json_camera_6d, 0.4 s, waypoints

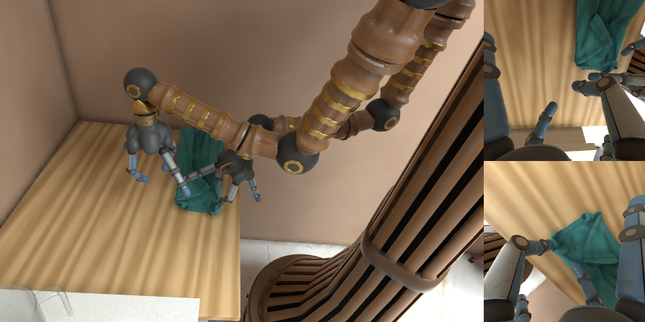R -75 107 1058, -44 72 53, -15 -65 75, 56, tips 0 -40 179, 141 0 162, 0 36 179, -143 0 160. L -260 33 936, -6 77 63, 67 -44 60, 49, tips 0 34 179, 146 0 157, 0 -34 179, -146 0 157. Camera 827, 12 -77 -63
{"right": {"position": [-0.075, 0.107, 1.058], "rotation": [-0.883, -0.255, -0.393, -0.148, -0.646, 0.749], "gripper": 0.056, "thumb": [0.000, -0.040, 0.179], "index": [0.141, 0.000, 0.162], "middle": [0.000, 0.036, 0.179], "ring": [-0.143, 0.000, 0.160]}, "left": {"position": [-0.260, 0.033, 0.936], "rotation": [-0.738, -0.458, 0.497, 0.673, -0.437, 0.597], "gripper": 0.049, "thumb": [0.000, 0.034, 0.179], "index": [0.146, 0.000, 0.157], "middle": [0.000, -0.034, 0.179], "ring": [-0.146, 0.000, 0.157]}}

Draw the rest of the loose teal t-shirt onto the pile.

{"right": {"position": [-0.080, 0.120, 1.057], "rotation": [-0.882, -0.256, -0.395, -0.149, -0.644, 0.750], "gripper": 0.038, "thumb": [0.000, -0.031, 0.175], "index": [0.141, 0.000, 0.162], "middle": [0.000, 0.023, 0.174], "ring": [-0.141, 0.000, 0.162]}, "left": {"position": [-0.262, 0.029, 0.935], "rotation": [-0.729, -0.462, 0.506, 0.683, -0.432, 0.589], "gripper": 0.048, "thumb": [0.000, 0.034, 0.179], "index": [0.145, 0.000, 0.157], "middle": [0.000, -0.033, 0.179], "ring": [-0.146, 0.000, 0.158]}}
